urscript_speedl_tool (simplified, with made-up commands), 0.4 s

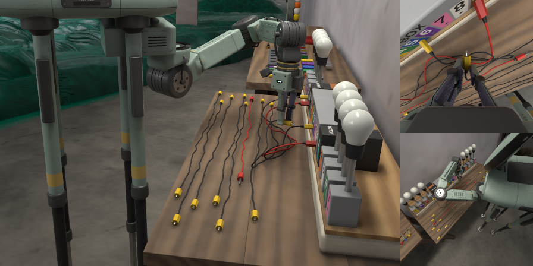R 256 458 1286, 0 100 0, -63 0 -77, 14. Base. Camera 588, 1 37 93, 100 -2 0

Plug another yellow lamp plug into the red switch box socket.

speedl(in_tool([-0.115, -0.211, -0.003, -0.01, -0.01, -0.60]), a=5)
rq_move(254)
set_base([0.000, 0.000, 0.000])
